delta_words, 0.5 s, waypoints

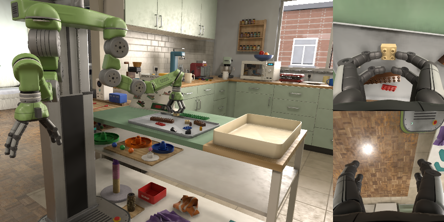R -427 294 770, 0 100 0, 61 0 79, 126, tips 18 -74 147, 18 74 147, -18 74 147, -18 -74 147. L 67 363 1620, -3 100 -5, 83 0 -56, 25, tips 18 20 132, 18 -21 131, -18 -14 129, -18 14 129. Base. Camera 407, 1 21 98, 100 -3 0

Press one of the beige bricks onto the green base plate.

R away 1 tipaway 0 L right 50 up 10 away 105 tipaway 0 close 14t500496498i500507497m500500500r500500500 B500500500
